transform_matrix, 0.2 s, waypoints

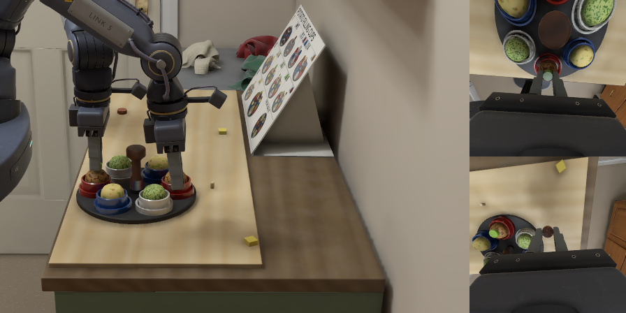R 510 -300 117, 12 0 -99, -1 -100 0, 23. L 349 -156 85, 0 0 -100, -1 -100 0, 19. Base. Camera 532 -1518 682, 6 92 -39, 100 -5 3
right matrix: 0.993 -0.009 0.116 0.510 -0.010 -1.000 0.001 -0.300 0.116 -0.002 -0.993 0.117; gripper: 0.023
left matrix: 1.000 -0.007 -0.001 0.349 -0.007 -1.000 0.005 -0.156 -0.001 -0.005 -1.000 0.085; gripper: 0.019
base: 0.000 0.000 0.000

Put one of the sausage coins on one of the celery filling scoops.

right matrix: 0.993 -0.010 0.117 0.510 -0.010 -1.000 0.000 -0.300 0.117 -0.001 -0.993 0.117; gripper: 0.020
left matrix: 1.000 -0.007 0.000 0.349 -0.007 -1.000 0.003 -0.155 0.000 -0.003 -1.000 0.081
